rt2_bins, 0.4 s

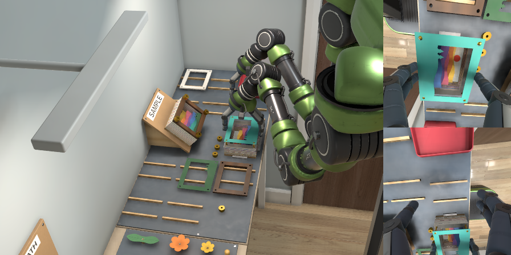R 379 -477 94, 0 0 -100, -100 -1 0, 113, tips 0 -65 145, 12 65 147, -12 64 147. L 375 -301 69, 1 -1 -100, 100 2 1, 104, tips 0 60 146, 12 -61 147, -12 -61 147. Base. Camera 158 946 1128, 24 -74 -63, -97 -24 -8

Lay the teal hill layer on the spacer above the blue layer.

0 128 128 128 128 128 128 27 128 128 128 128 128 128 128 128 128 128 128 126 128 128 128 75 128 128 128 128 128 128 128 128 128 128 128 128
